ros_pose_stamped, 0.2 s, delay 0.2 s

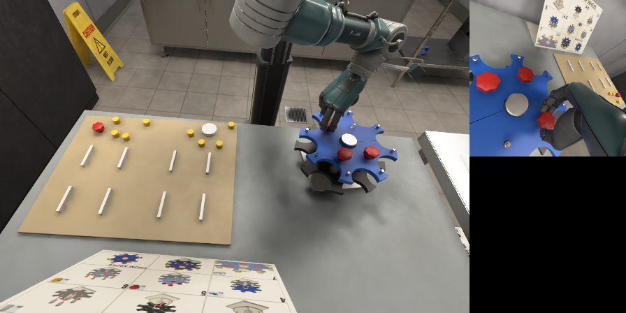R 412 8 155, -2 8 -100, 52 -85 -8, 26, tips 8 25 124, 25 63 125, 8 69 125, -10 43 56, -22 42 51. Base. Camera 808 -357 611, -58 13 -81, 17 98 4
pose: {position: {x: 0.4121, y: 0.0080, z: 0.1548}, orientation: {x: -0.962, y: -0.271, z: 0.000, w: 0.040}}
gripper: {position: 0.0258}
thumb: {thumb_x: 0.0078, thumb_y: 0.0251, thumb_z: 0.1239}
index: {index_x: 0.0252, index_y: 0.0625, index_z: 0.1248}
middle: {middle_x: 0.0077, middle_y: 0.0693, middle_z: 0.1253}
ring: {ring_x: -0.0099, ring_y: 0.0426, ring_z: 0.0560}
little: {little_x: -0.0216, little_y: 0.0416, little_z: 0.0508}
base: {forward: 0.0000, left: 0.0000, turn_left: 0.000}

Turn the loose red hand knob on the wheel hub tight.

pose: {position: {x: 0.4089, y: 0.0045, z: 0.1690}, orientation: {x: -0.963, y: -0.268, z: 0.008, w: 0.040}}
gripper: {position: 0.0320}
thumb: {thumb_x: 0.0061, thumb_y: 0.0222, thumb_z: 0.1229}
index: {index_x: 0.0242, index_y: 0.0672, index_z: 0.1243}
middle: {middle_x: 0.0074, middle_y: 0.0733, middle_z: 0.1253}
ring: {ring_x: -0.0104, ring_y: 0.0421, ring_z: 0.0565}
little: {little_x: -0.0212, little_y: 0.0416, little_z: 0.0507}
base: {forward: -0.0001, left: -0.0001, turn_left: -0.001}
